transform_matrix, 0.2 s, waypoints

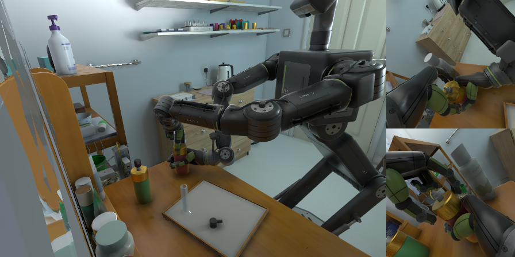R 597 13 59, 93 31 -21, 31 -95 0, 9, tips 16 32 122, 21 63 124, 5 50 123, -12 55 120, -28 72 109. L 560 0 120, 0 1 -100, 18 98 1, 61, tips 14 -9 125, 25 -84 126, 6 -85 126, -10 -41 57, -22 -41 52. Base. Camera 583 734 510, -10 -91 -39, -99 13 -5
right matrix: 0.195 0.314 0.929 0.597 0.065 -0.950 0.307 0.013 0.979 0.001 -0.205 0.059; gripper: 0.009; thumb: 0.016 0.032 0.122; index: 0.021 0.063 0.124; middle: 0.005 0.050 0.123; ring: -0.012 0.055 0.120; little: -0.028 0.072 0.109
left matrix: -0.983 0.184 0.000 0.560 0.184 0.983 0.007 0.000 0.001 0.006 -1.000 0.120; gripper: 0.061; thumb: 0.014 -0.009 0.125; index: 0.025 -0.084 0.126; middle: 0.006 -0.085 0.126; ring: -0.010 -0.041 0.057; little: -0.022 -0.041 0.052
base: 0.000 0.000 0.000

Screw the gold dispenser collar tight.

right matrix: 0.196 0.313 0.929 0.596 0.066 -0.950 0.306 0.014 0.978 0.001 -0.207 0.059; gripper: 0.000; thumb: 0.016 0.053 0.115; index: 0.020 0.055 0.122; middle: 0.004 0.049 0.123; ring: -0.012 0.052 0.118; little: -0.027 0.069 0.109
left matrix: -0.984 -0.178 -0.004 0.559 -0.178 0.984 0.006 0.001 0.002 0.006 -1.000 0.119; gripper: 0.064; thumb: 0.015 -0.007 0.125; index: 0.023 -0.086 0.126; middle: 0.006 -0.086 0.126; ring: -0.010 -0.040 0.062; little: -0.021 -0.040 0.056
